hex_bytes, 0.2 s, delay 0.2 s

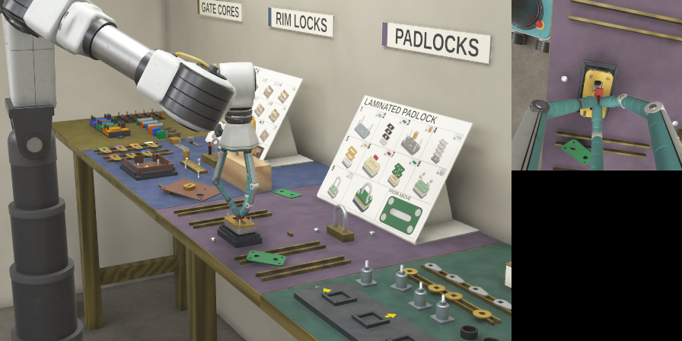R -39 562 1713, 1 100 1, 99 -1 12, 2, tips 0 -6 200, 7 8 200, -4 3 199. Base. Camera 628, 0 26 96, 100 1 0

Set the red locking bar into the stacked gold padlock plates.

7E97F98298407CE800FFF800800800800800800800800800800800800
